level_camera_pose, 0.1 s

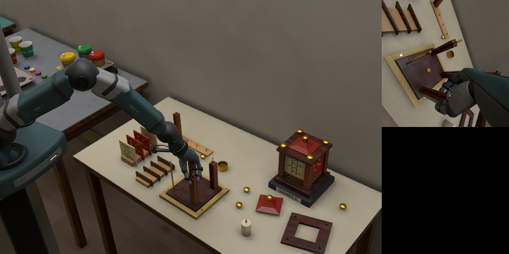R -73 1215 1337, 11 88 -47, 57 33 75, 22, tips 15 28 124, 24 65 126, 7 65 125. Base. Camera 1361, -4 59 81, 100 7 0
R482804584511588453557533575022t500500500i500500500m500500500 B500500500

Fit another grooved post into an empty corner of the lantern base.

R482802584512588454561530573007t500505499i500497499
